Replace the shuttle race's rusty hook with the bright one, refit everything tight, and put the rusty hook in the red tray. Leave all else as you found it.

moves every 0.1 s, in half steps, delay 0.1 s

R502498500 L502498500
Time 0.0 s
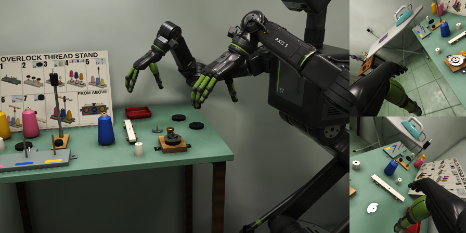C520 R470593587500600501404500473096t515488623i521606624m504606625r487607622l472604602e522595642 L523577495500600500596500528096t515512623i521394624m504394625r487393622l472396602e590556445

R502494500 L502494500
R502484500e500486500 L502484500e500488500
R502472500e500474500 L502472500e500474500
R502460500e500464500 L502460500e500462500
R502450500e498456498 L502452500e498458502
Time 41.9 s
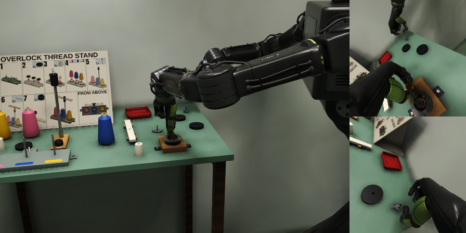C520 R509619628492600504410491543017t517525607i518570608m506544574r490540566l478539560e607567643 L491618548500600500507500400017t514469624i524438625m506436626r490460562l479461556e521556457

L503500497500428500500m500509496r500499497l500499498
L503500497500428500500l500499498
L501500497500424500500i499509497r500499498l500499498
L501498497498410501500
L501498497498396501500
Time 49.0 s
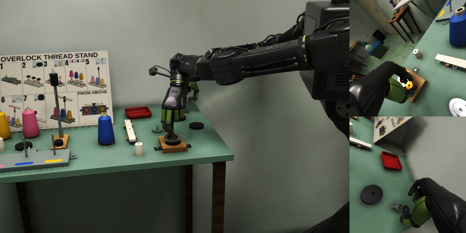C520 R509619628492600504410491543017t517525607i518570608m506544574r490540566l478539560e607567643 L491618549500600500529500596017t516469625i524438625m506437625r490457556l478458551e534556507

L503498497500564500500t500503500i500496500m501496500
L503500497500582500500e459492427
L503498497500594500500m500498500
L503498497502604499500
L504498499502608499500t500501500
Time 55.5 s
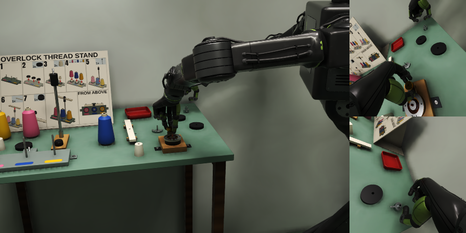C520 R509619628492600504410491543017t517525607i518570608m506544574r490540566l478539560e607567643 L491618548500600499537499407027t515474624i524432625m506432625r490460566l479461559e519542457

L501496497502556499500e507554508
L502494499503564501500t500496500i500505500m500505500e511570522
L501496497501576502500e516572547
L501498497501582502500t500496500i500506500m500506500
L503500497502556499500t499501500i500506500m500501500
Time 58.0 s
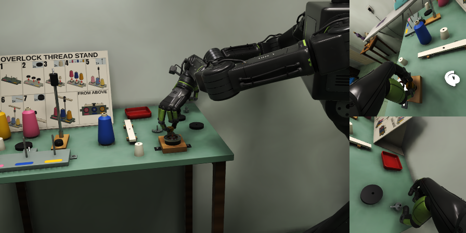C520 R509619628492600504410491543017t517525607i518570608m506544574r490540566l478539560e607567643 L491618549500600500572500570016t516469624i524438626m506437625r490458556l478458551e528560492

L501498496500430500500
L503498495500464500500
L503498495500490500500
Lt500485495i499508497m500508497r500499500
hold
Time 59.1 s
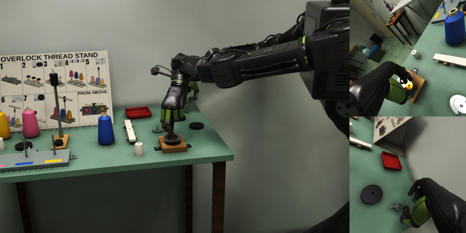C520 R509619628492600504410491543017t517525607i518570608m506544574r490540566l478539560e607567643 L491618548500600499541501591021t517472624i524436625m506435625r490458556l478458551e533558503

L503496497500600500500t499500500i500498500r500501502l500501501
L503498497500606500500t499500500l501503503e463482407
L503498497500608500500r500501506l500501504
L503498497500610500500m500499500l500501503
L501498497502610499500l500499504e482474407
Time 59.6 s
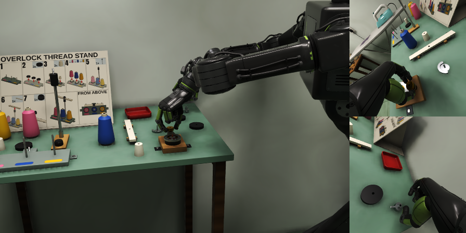C520 R509619628492600504410491543017t517525607i518570608m506544574r490540566l478539560e607567643 L491618548500600499598500522025t516473624i524433626m506433625r490459559l478460553e522555478

L501498497501610497500r500500502l501501504
L501496497501610497500r500500502l501501504e493470429
L502496499502598499500r500500502e495462453
L500496500504578499500r500500502
L500496500504564499500r500500502e497472491
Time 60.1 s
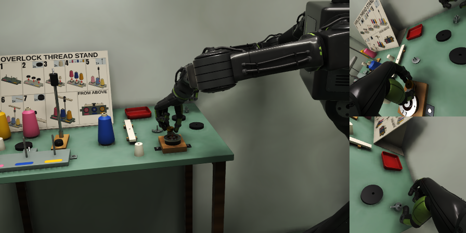C520 R509619628492600504410491543017t517525607i518570608m506544574r490540566l478539560e607567643 L492618548500600499571499430026t515473624i524433626m506432625r490460564l479461559e519547458

L499498498502560499500
L499496496500558500500m500501500
L499496498502558499500
L502496499502558499500e506548506
L502496499503558501500t500496500i500506500m500505500e511566513
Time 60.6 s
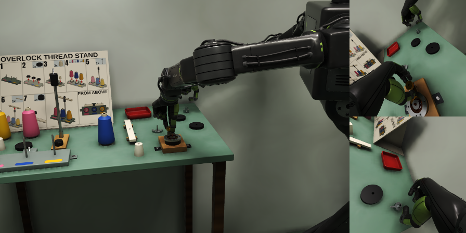C520 R509619628492600504410491543017t517525607i518570608m506544574r490540566l478539560e607567643 L491617548500600500523500403026t515473624i524433626m506433625r490460566l479461560e519544457

L502496499503570501500e515572533
L501496496501582502500t500496500i500506500m500505500e514558563
L503498495502572499500t499501500i500506500m500500499
L503498497502538499500t499497499i499503499m500502499
L503498497501496502500t500490497i499505498m500505498r500500498l500500498
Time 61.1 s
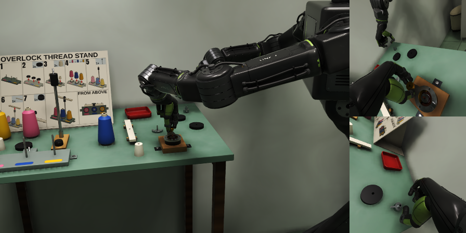C520 R509619628492600504410491543017t517525607i518570608m506544574r490540566l478539560e607567643 L491617548501600500462500408019t516472625i524438626m506437626r490460566l479461560e522559467

L503498495499452503500t501483495i498506497m500508497r500500497
L501498497498426501500t501487497i499505498m500506498l501500497
L501498497498422501500i499506498r500500497
L502498499498428501500t503487496i499507498m500508497r500500497l501499497e494472464
L501500497500432500500t503485495i498508497m499509496e491464480
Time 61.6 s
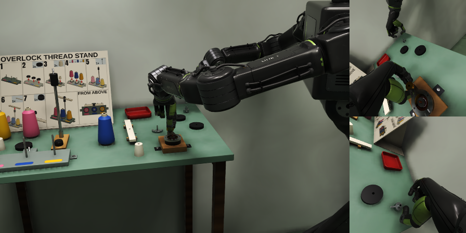C520 R509619628492600504410491543017t517525607i518570608m506544574r490540566l478539560e607567643 L491617548500600499501499400017t514470624i524439625m506437625r490460563l479461557e522558458

L503500497500432500500t503484495r500500497l500500498
L503500497500430500500l500500498
L503500497500430500500r500499497l500500498
L503500497500424500500
L501500497500406500500i499509497r499499498l500499499
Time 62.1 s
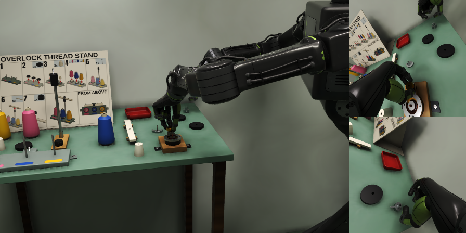C520 R509619628492600504410491543017t517525607i518570608m506544574r490540566l478539560e607567643 L491617548500600500559500420016t515469624i523438625m505437625r491460559l479460553e521553455

L501500497498394501500
L501498497498388501500e509526584
L501498497500388500500r500499499l500499499
L501498497500388500500
L503500497497388499500e525506610
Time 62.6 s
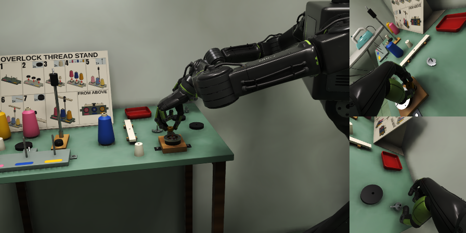C520 R509619628492600504410491543017t517525607i518570608m506544574r490540566l478539560e607567643 L491617549500600501600500501016t516469624i524439625m505437625r490458557l479459552e523561472

L503500497497390499500e525482614
L503500495497396499500e527470603
L501498496500404500500
L501498496500414500500e540478590
L503500495500440500500
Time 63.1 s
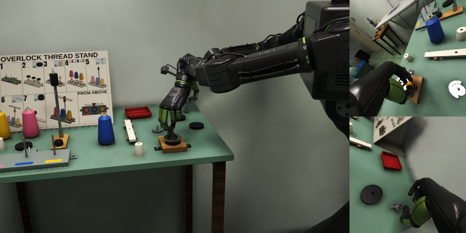C520 R509619628492600504410491543017t517525607i518570608m506544574r490540566l478539560e607567643 L491617549500600500554500584016t516469624i524439625m505438625r490458556l478458551e530559498

L503498495500472500500
hold
hold
Lt500489497i499506499m500505499r500499500
L503498497500506500500t500497500i500502500m500501500r500499500
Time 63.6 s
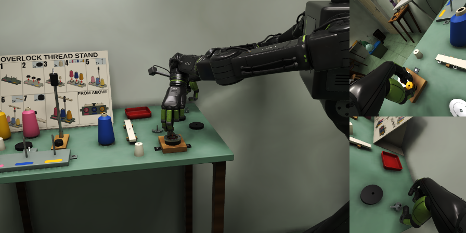C520 R509619628492600504410491543017t517525607i518570608m506544574r490540566l478539560e607567643 L491617548500600500529500596016t516470624i524439625m505438624r490458556l478458551e534556507

L501498497500534500500t500501500i500499500m500499500r500501500e482502470
L501500497500564500500t500503500i500497500m500497500r500501500
L503500497501582502500i500498499e459494425
L503498497501596502500m500498500
L503498497500606500500i500498500r500500501l500501501
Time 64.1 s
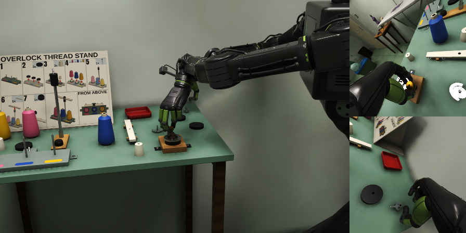C520 R509619628492600504410491543017t517525607i518570608m506544574r490540566l478539560e607567643 L491617549500600500563500577022t517473624i525436625m505435625r490458556l478458551e528556496

L503498497501608497500t499500500i499498500r500502503l501502503e467476406
L503498497501608497500m501499500l501502503
L501496497502610499500t499501500r500501505l500501504e480472408
L501498497502610499500i500499500l500501503
L501496497502608499500e493474427
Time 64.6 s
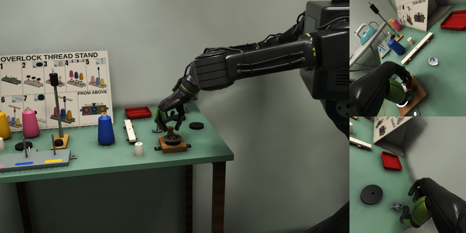C520 R509619628492600504410491543017t517525607i518570608m506544574r490540566l478539560e607567643 L491618548500600499599500487025t516473624i524433625m506433625r490460560l479461554e520550470

L501498497502600499500r500500502l501500502e495466447
L501496497502582499500r500500502e496462470
L499496498502566499500
L500496500502558499500l500500501
L502498499502556499500
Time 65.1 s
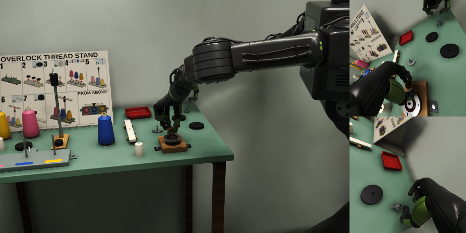C520 R509619628492600504410491543017t517525607i518570608m506544574r490540566l478539560e607567643 L491617548500600499557499418026t516474624i524433625m506432625r490460564l479461558e519542458

L501496497502554499500
L499496498502554499500
L500496500502556499500
L502496499502560499500t499496500i500504500m500505500r500500502l500500501e510570518
L501496497503572501500e514576535
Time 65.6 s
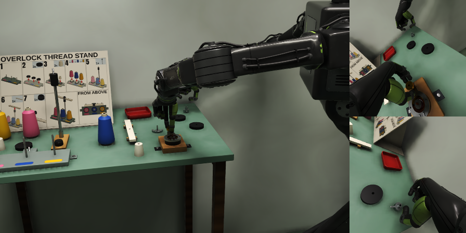C520 R509619628492600504410491543017t517525607i518570608m506544574r490540566l478539560e607567643 L491617548500600500510500401026t516474624i524433625m506433625r490460564l479461558e519546458

L503498495501582502500t500496500i500504500m500505500e514560563
L503498497503566501500t500501500i500504500m500499500
Lt500498499i500501500m500502499
L503498497500486500500t500490497i499502499m500504498r500499498l500500499
L503498497498446501500t501484495i499504498m500508497r500500497l501500497
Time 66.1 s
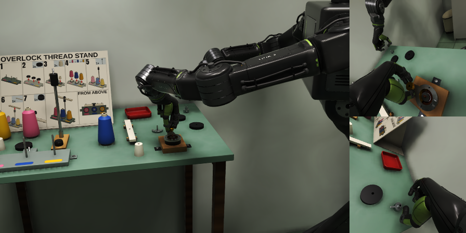C520 R509619629492600504410491543017t517525607i518570608m506544574r490540566l478539560e607567643 L491618548500600501458501409020t515472624i524438625m506436625r490460566l479461559e522558468

L501498497498424501500t500492499i499501500m500504499
L501498497498422501500t502492499i500502500m500505499r500500497l501499497
L504498499498428501500t502491498i499503499m499506498r500500497
L504500499500432500500t502489497i499505498m499508497l500500498
L503500497500430500500t502487496i499505498m499509496r500500497l500500498
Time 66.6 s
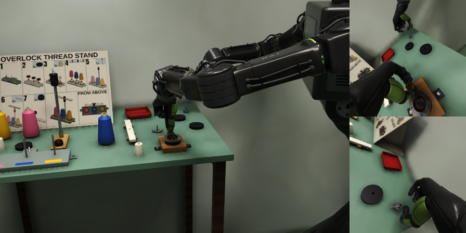C520 R509619628492600504410491543017t517525607i518570608m506544574r490540566l478539560e607567643 L491617548500600499516499401018t514470624i524437625m506436626r491460562l479460555e521555456

L503500497500430500500t502485495i499506498l500500498
L501500497500428500500m500509496r499499497l500499498
L501500497500416500500l500499498
L501498497500400500500r500499498
L501498497500392500500
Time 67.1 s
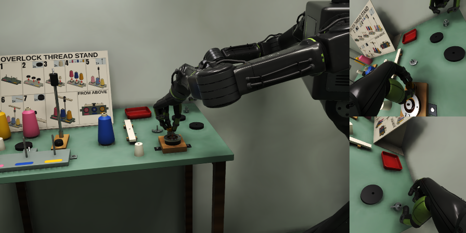C520 R509619628492600504410491543017t517525607i518570608m506544574r490540566l478539560e607567643 L491617548500600500574500433017t515469624i523437625m506436625r490459558l479460552e521556457

L502498499498388501500i499507498m500509497r500499499l500499499
L502498499498388501500e517522602
L502498499498388501500
L501500497497388499500r499499499e524494610
L503500495497388497500e522468613
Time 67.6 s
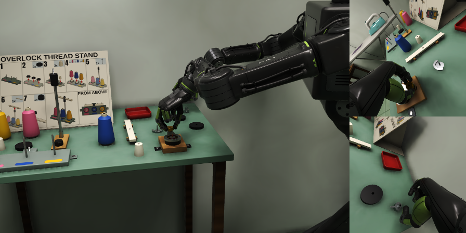C520 R509619628492600504410491543017t517525607i518570608m506544574r490540566l478539560e607567643 L491617549499600501596500527017t515469624i523438625m506437625r490458556l478458551e525564479

L503498495497396499500e527464603
L501498497500408500500e534472592
L501498497500420500500
L503496495500450500500
L503494495500480500500
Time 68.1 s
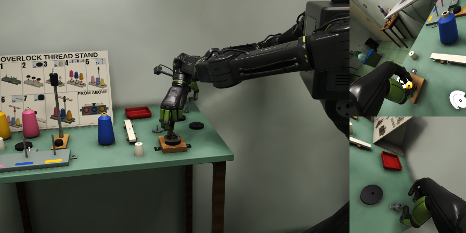C520 R509619628492600504410491543017t517525607i518570608m506544574r490540566l478539560e607567643 L491617549500600500538500593017t516469624i523438625m506437625r489458556l478458551e533557504

L503490495t500488497i499505499m500507497r500499500
L503488497t500491497i500504499m500506497
Lm500506498
hold
L501496497i499503499
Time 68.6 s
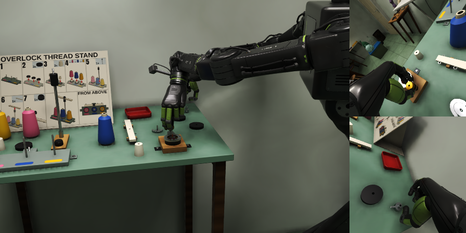C520 R509619628492600504410491543017t517525607i518570608m506544574r490540566l478539560e607567643 L491616548500600500529500596017t515470624i524438625m506437625r490457556l478458551e534556506

hold
hold
L503486497t500492498
L504474494m500505498e491482497
L510470492t499493499i500502500e486476488
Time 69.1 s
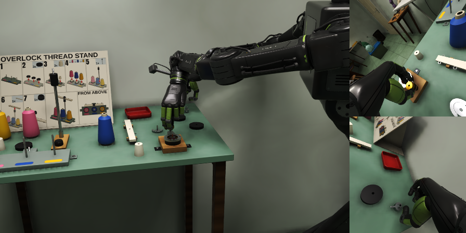C520 R509619628492600504410491543017t517525607i518570608m506544574r490540566l478539560e607567643 L491615548500600500529500596018t515470624i524437625m506437625r490457556l478458551e534555506

L519474487500502500500e482484483
L530482484500508500500e479490467
L543490477500516500500t500493498e474488458
L563496469500526500500e469484445
L582500460499530498500t501491498i499503499m499506498e472486440
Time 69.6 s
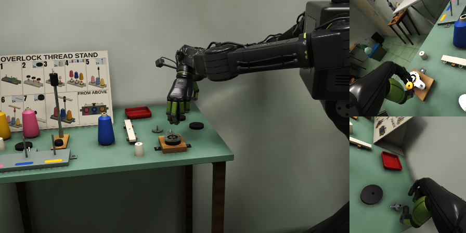C520 R509619628492600504410491543017t517525607i518570608m506544574r490540566l478539560e607567643 L497610546499600500535500594018t514470624i524438625m507436625r490457556l478458551e528551498

L587506457497532499500t501490497e479492450
L582512460500532500500e486492463
L562520471499522498500e492488482
L538526481499512498500e497488499
L522532491t501493499e502502506
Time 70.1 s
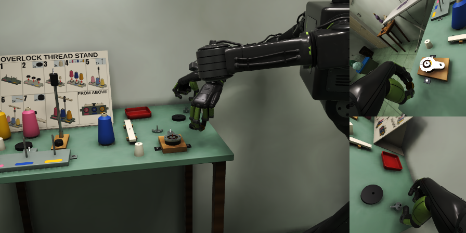C520 R509619628492600504410491543017t517525607i518570608m506544574r490540566l478539560e607567643 L518612537499600500559500581017t515470624i523437625m506436626r490457556l478458551e522548485

L513534494t500495499i500502499m500505498e505524503
L505536496e507532502
L501538497t500493498m500504498e509538501
L502538499e511540501
L502536499e511538501
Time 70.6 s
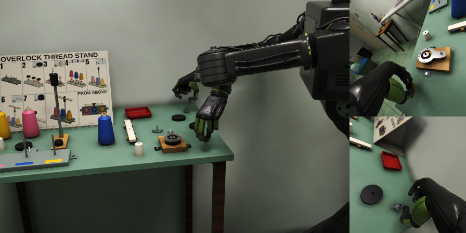C520 R509619628492600504410491543017t517525607i518570608m506544574r490540566l478539560e607567643 L520622535500600500560500580018t515470624i524438625m506437625r490457556l478458551e523553485

L502522499e509526501
L501508497e504512501
Le501500502
hold
Lt500495499m500504499
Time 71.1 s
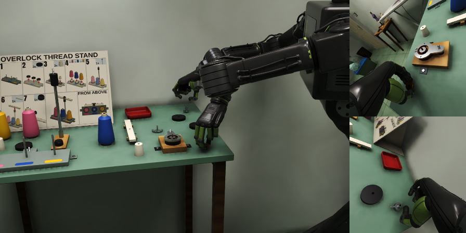C520 R509619628492600504410491543017t517525607i518570608m506544574r490540566l478539560e607567643 L520628535500600500561500580018t515470624i524438625m506437625r490457556l478458551e525559485

Lt500498500i500501500m500502500
Lt500501500i500499500m500499500
Lt500503500i500497500m500497500
Lt500504500i500495500m500495500
Lt500505500i500494500m500494500r500502503l500501503
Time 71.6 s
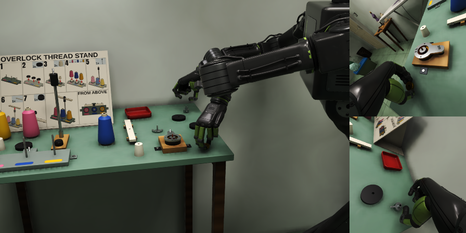C520 R509619628492600504410491543017t517525607i518570608m506544574r490540566l478539560e607567643 L520628535500600500561500580021t515472624i524436625m506435625r490457556l478458551e525559485

Lr500503504
Li500497501r500502507l501502506
hold
Lr500500504l500500503
L502496499t500503500i500497500m500497500l500500502
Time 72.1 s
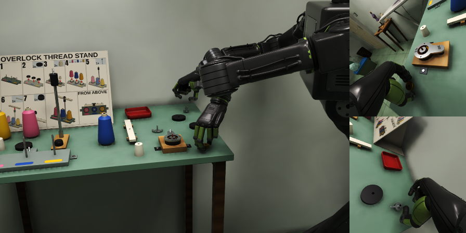C520 R509619628492600504410491543017t517525607i518570608m506544574r490540566l478539560e607567643 L520628535500600500561500580032t515477624i524430626m506429625r490460563l479461557e525559485

L501478497t500505500i500495500m500496500r500500502
L501454497i500496500
L495440497l501500501e487454500
L489438497500502500500t501503500i500498500m500497500e485430505
L472444497500520500500t501514500i500486500m500485500e485428492
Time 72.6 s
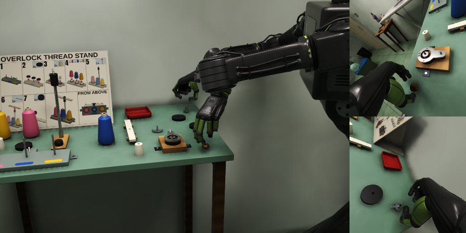C520 R509619628492600504410491543017t517525607i518570608m506544574r490540566l478539560e607567643 L520620536500600500561500580041t514481624i524425626m506425625r490460565l478461559e523554484

L453456499500546500500e485440473
L432472499500568500500t500510500e484446453
L416484500500582500500e485450442
L414490501500584500500e487460435
L429498500500578500500e493480433
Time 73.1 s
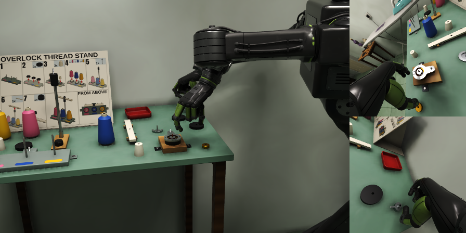C520 R509619628492600504410491543017t517525607i518570608m506544574r490540566l478539560e607567643 L505610536500600500590500544069t515495624i524411626m506411625r490460566l479461559e519537475

L449510500503550501500e495494460
L472530499502520499500
L487526500
hold
hold
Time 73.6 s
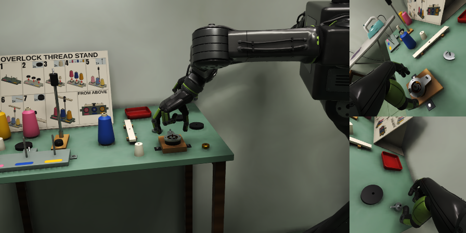C520 R509619628492600504410491543017t517525607i518570608m506544574r490540566l478539560e607567643 L492614536500600499600500506070t515496624i524411626m506411625r490460566l479461559e518536467

hold
L503514501
L504530505
L504530505
L503520501
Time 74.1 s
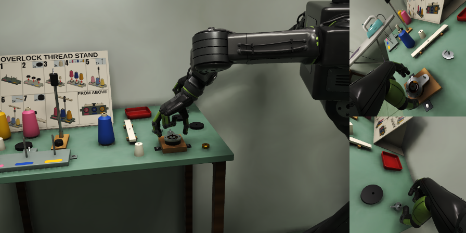C520 R509619628492600504410491543017t517525607i518570608m506544574r490540566l478539560e607567643 L493618537500600500600500507070t515496624i524411626m506411625r490460566l479461559e518539468

L503510497
L501502497
L501498497
hold
Lt500494500i500504500m500505500
hold
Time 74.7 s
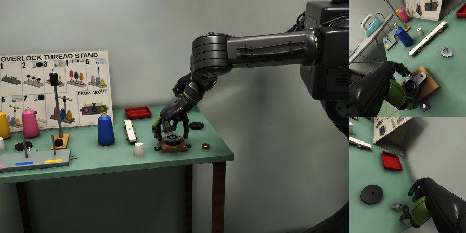C520 R509619628492600504410491543017t517525607i518570608m506544574r490540566l478539560e607567643 L493621537500600500600500507070t515496624i524411626m506411625r490460566l479461559e518541469

Lt500495500i500504500m500505500
Lt500495500i500504500m500505500
Li500504500m500505500
Lt500496500i500504500m500505500
Lt500501500i500505500m500505500
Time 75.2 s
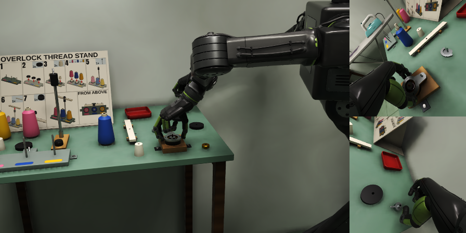C520 R509619628492600504410491543017t517525607i518570608m506544574r490540566l478539560e607567643 L493621537500600500600500507055t515488624i524418626m506419625r490460566l479461559e518541468

Li500505500m501500500
Lt500499500i500500499m500501500
Lt500491499i499501499m500502499r500500499l500500499
Lt501485499i499504500m500506499r500500497l500500497
Lt501484498i499506500m500507498
Li500507499m500508498r500500497l501500497
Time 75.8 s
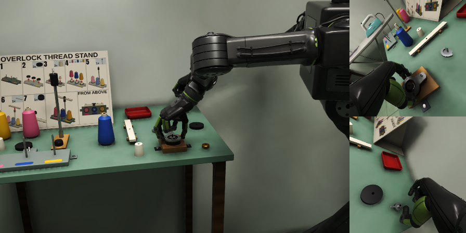C520 R509619628492600504410491543017t517525607i518570608m506544574r490540566l478539560e607567643 L493621537500600500600500507051t515486624i524420625m506421625r490460564l479461557e518541468

Li500508499m500509498r500500497
Ll501499498
Lt500485498r500500497l500500498
hold
L501496497r500499497l500500498
L501488497
L501476497
